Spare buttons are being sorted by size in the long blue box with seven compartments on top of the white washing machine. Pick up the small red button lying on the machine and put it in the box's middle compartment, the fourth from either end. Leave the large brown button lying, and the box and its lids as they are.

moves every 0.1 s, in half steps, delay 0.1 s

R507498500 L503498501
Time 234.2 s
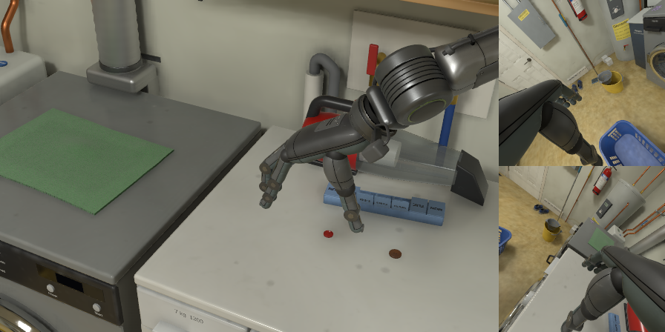C535 R520645430500600500411500545114t518487647i525624648m505625649r485625645l467623622e627563429 L364645292500600500589500455114t518513647i525376648m505376649r485375645l467377622e437641233

R510498501m500498500
R506498501i497500500m500477498r500488501l500497501
R504498502i495500500m500448482r500451492l502474508 L501500502
R501498504i494500500m502437454r502431465l507437495 L501500502
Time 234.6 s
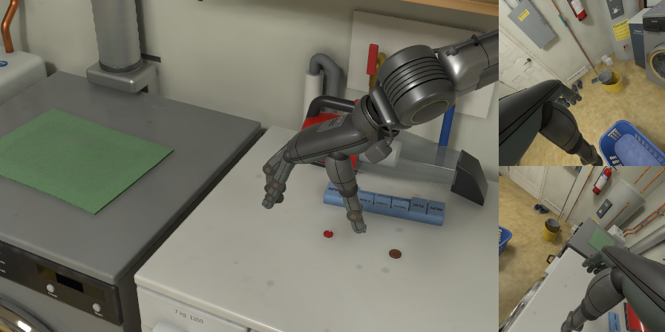C535 R521645429500600500411500545111t518487647i523624648m505608648r485616646l467620624e628564428 L364645292500600500589500455114t518513647i525376648m505376649r485375645l467377622e437641233

Rm503456450r503443437l509430461
Rm502482466r503475446l506456446
Rl501489459
R510498501m500499493l500501485
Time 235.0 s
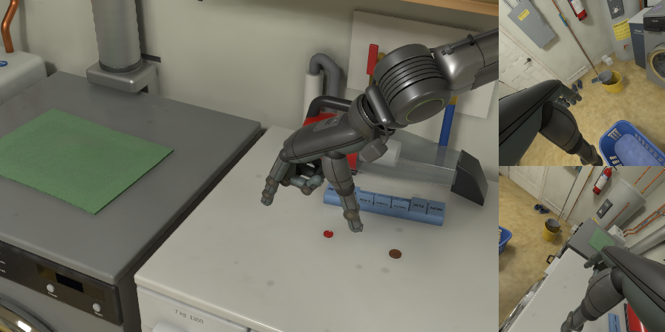C535 R520645430500600500411500545083t518487647i518624648m507552595r488548582l475544582e627565428 L364645293500600500589500455114t518513647i525376648m505376649r485375645l467377622e437641233

Ri500498501m500500494r500500498l500501494
R513504508t500503501i500491501l501501496
R516510523t500507501i500488501
R522520543500498500500t500510501i500488500 L503498501
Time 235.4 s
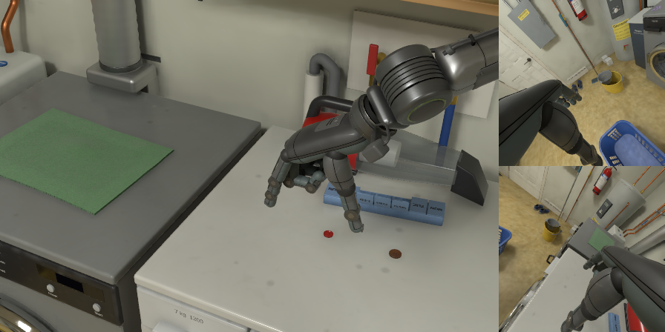C535 R521645430500600500411500545077t518489647i518617649m507552588r488548579l475546571e627564428 L364645292500600500589500455114t518513647i525376648m505376649r485375645l467377622e437641233

R526530560t500511500i500490500
R531542575500496500500t499510500i499490500
R535554589t499510500i499490495
R538566597501496502500t500510499i500489489
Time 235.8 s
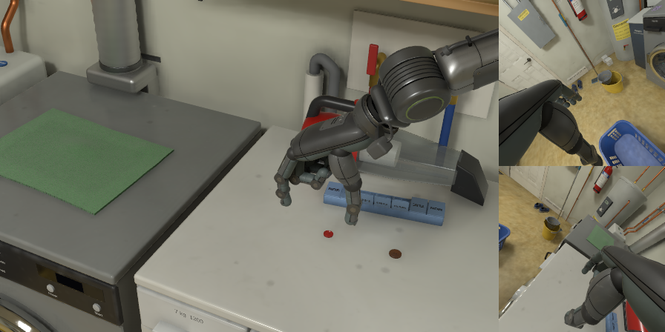C535 R524651440501600500410501543056t518503648i518602649m507552588r488548578l475546571e629565427 L364645292500600500589500455114t518513647i525376648m505376649r485375645l467377622e437641233

R538574600501496502500t501510495i501490484
R537582595501496502500t500510488i501491486
R534586590501496502500t501510483i502492492
R531590583501496502500t501509485i501491497
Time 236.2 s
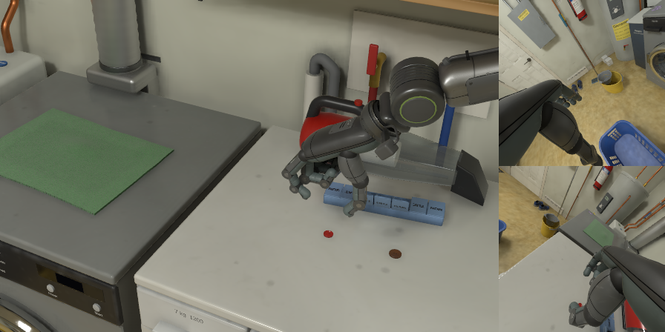C535 R530663456500600499409500541034t518517640i519588631m507552588r488548578l475546571e632578424 L364645292500600500589500455114t518513647i525376648m505376649r485375645l467377622e437641233

R526590572501496502500t501509492i501494500
R522586558503496501500t501509497i501495500
R517580544502496499500t500502501i500499499
R513570530502496499500t500501500i501494498m500500498r500500498l500500499
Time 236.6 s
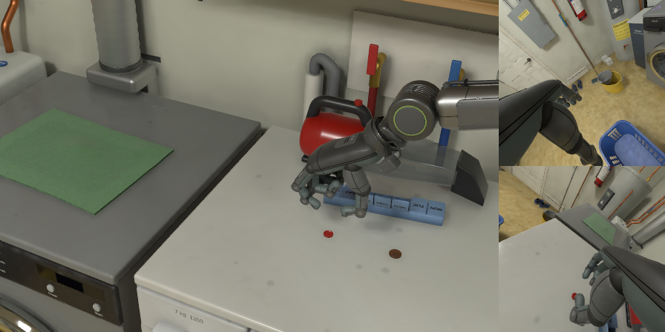C535 R533677468499600499408500539019t520529628i521580630m507552588r488548578l475546571e630597420 L364645292500600500589500455114t518513647i525376648m505376649r485375645l467377622e437641233

R509558518i500499500m500500501r500501500l500500501
R507544510t501503499m500500501r500500501l500500501
R505530504503498501500t501504499i500498500m500500501r500500501l501500500
R504518502t501510496i501491496m500500497r500500497l501500497
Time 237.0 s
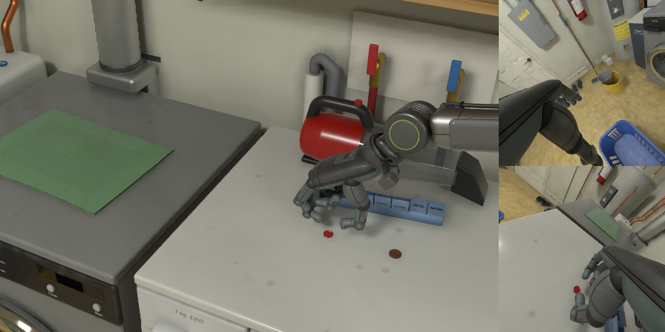C535 R535687471500600499407500538017t520530628i521578629m507551588r488548579l474546571e627607417 L364645292500600500589500455114t518513647i525376648m505376649r485375645l467377622e437641233

Rt500502500i500501500m500501500r500501500l501500500
R504502502500500500500r500500501l500500501
Rm500500502
hold
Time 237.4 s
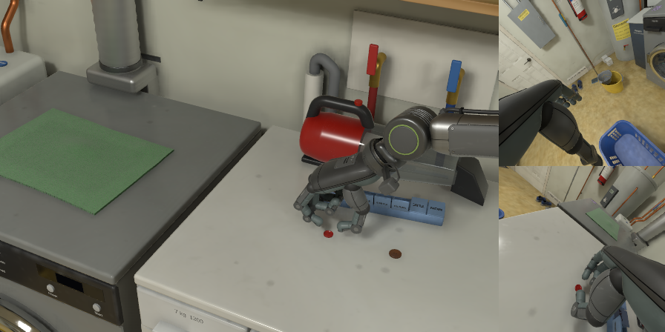C535 R535688471500600500407500537014t520533628i521578629m507552588r488548578l475546571e626610416 L364645292500600500589500455114t518513647i525376648m505376649r485375645l467377622e437641233

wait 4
R506500501
hold
hold
hold
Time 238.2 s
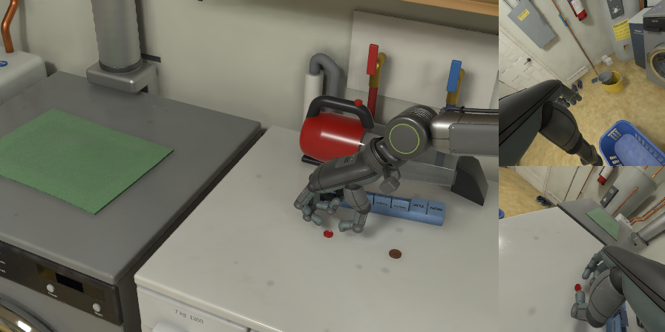C535 R535688471500600500407500537015t520533628i521579629m507552588r488548579l475546571e627609416 L364645292500600500589500455114t518513647i525376648m505376649r485375645l467377622e437641233

R501502502
R499508503
R495514503
R495518503
R495518503
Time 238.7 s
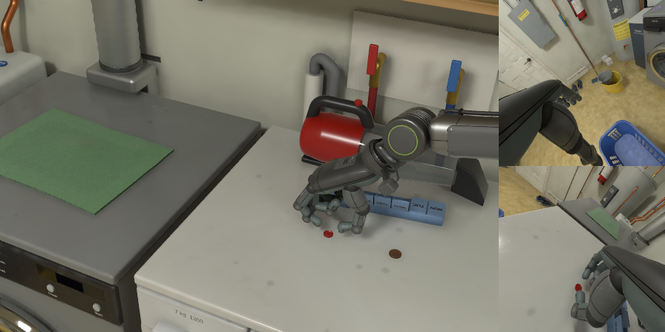C535 R534689471500600500407500537015t520533628i521579629m507552588r488548579l475546571e626610416 L364645292500600500589500455114t518513647i525376648m505376649r485375645l467377622e437641233

R498516501
R503516501
R503514501
R503514501
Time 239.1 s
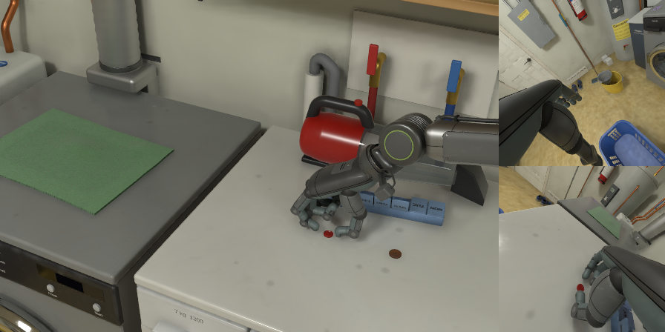C535 R534692471500600500407500537015t520533628i521579629m507552588r488548579l475546571e624613415 L364645292500600500589500455114t518513647i525376648m505376649r485375645l467377622e437641233

R502514499
R503514501
R503514501
R503512501t501502500i500499501
